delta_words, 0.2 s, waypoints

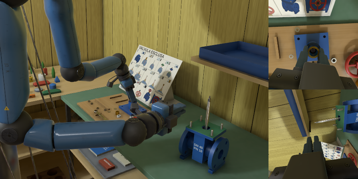R 161 426 921, 69 0 72, 0 100 0, 7. L 2 637 1496, 32 94 11, 33 0 -94, 29. Base. Camera 1497, 1 37 93, 100 -2 0

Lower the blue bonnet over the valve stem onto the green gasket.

R right 0 tipaway 0 open 2 L right 8 up 31 near 10 ccw 1 tipleft 1 close 10 B500500499
